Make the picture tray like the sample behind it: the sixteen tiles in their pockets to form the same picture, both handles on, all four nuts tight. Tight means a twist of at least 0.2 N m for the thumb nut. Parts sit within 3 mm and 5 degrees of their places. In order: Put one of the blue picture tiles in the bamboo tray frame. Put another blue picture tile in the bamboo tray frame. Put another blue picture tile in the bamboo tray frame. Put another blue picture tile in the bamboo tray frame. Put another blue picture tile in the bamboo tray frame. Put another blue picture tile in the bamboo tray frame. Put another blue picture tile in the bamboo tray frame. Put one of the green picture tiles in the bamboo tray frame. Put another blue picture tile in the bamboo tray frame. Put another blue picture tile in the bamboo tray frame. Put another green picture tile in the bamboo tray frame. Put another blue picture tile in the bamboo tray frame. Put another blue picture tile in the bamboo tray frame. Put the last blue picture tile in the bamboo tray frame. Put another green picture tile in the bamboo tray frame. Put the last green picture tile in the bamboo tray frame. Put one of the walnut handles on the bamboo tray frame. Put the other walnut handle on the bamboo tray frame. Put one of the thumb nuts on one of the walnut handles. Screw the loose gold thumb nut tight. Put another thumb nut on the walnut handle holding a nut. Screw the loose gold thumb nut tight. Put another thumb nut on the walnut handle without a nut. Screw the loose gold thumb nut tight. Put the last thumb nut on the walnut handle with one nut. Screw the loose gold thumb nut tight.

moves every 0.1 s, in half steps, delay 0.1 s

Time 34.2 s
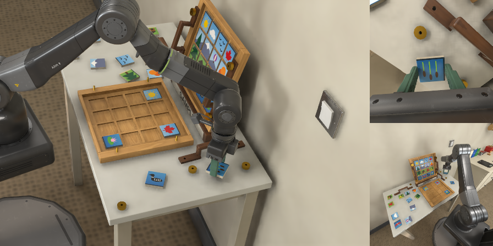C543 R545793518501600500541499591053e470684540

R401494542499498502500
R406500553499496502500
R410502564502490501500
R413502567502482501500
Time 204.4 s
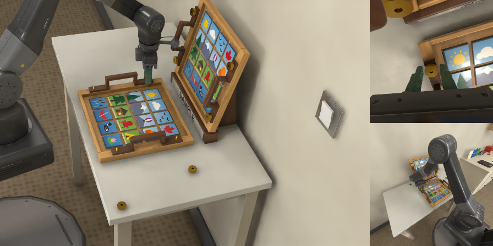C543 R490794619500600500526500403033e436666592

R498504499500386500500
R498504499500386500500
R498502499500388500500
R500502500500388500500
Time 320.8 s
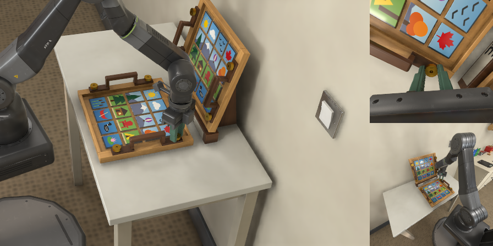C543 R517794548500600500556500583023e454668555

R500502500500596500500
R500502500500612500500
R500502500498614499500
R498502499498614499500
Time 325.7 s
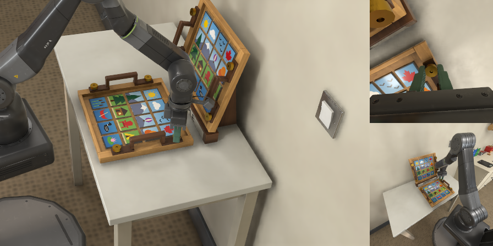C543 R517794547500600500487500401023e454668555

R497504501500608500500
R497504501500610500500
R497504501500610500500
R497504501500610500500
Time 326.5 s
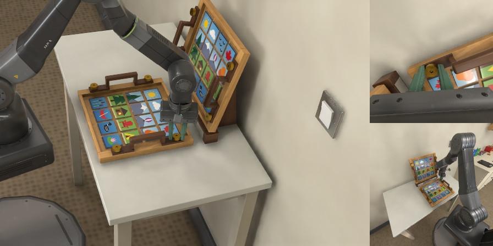C543 R517794547500600500400500498025e454668555

hold
R498504499500502500514
R498504499500500500508
hold
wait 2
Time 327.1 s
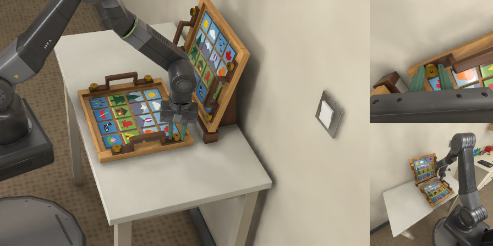C543 R517794547500600500400500499037e455668555

hold
R499500502
R499484502
R497464501500498500509
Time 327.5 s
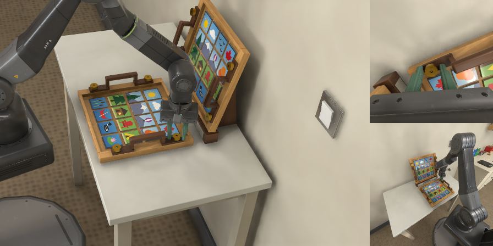C543 R517793547500600500400500499033e454668555

R493438501500488500500
R489416504500472500500
R481404507500452500500
R471404510500434500500
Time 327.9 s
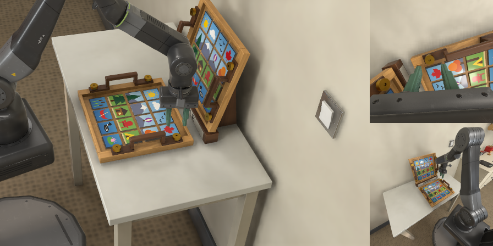C543 R515777548500600500401500483042e446661554

R455408516500426500500
R441418523500424500500
R425444528499424502500
R410470535499424502540
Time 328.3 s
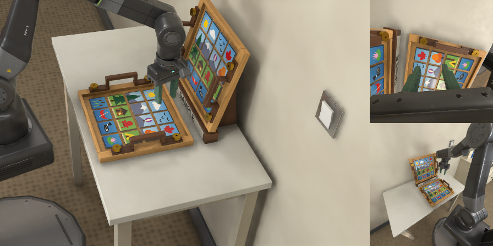C543 R504757552501600500426500433042e428651554

R402488538500424500540
R398498538500424500540
R398504538499424502540
R401504537501426503540
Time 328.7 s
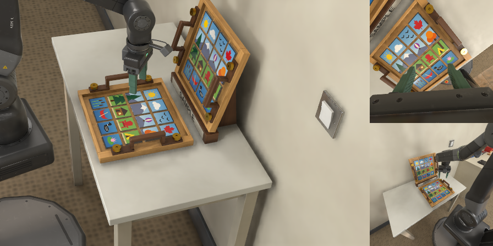C543 R482754560501600499476500403075e408644553

R409504534501428503528
R422506529500434500500
R450514521500456500500
R478520509501476503500
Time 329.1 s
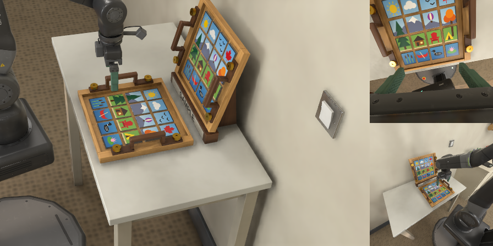C543 R463755567501600499528499404110e392642549

R496516503501490503500
R500508500
hold
hold
hold
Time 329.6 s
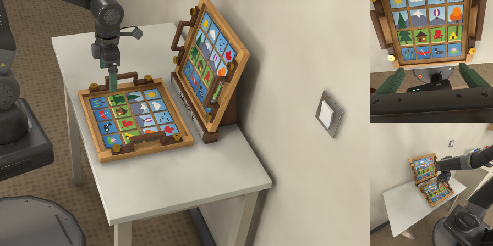C543 R462757568500600500534500406110e392642549

R500506500
R502506501
R502506501
hold
hold
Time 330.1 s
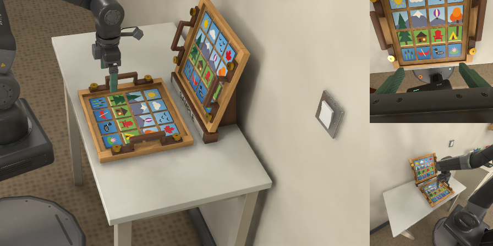C543 R462757568500600500534500406110e392642550

hold
hold
hold
hold
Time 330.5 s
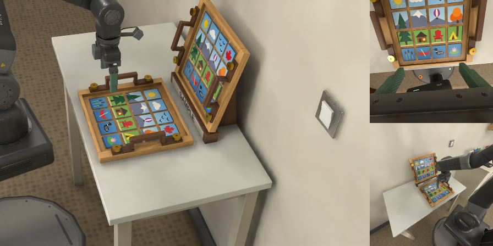C543 R462757568500600500534500406110e392642550

hold
hold
hold
hold
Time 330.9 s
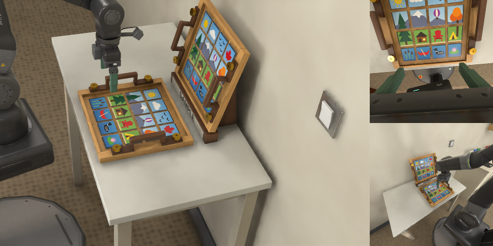C543 R462757568500600500534500406110e392642550

done
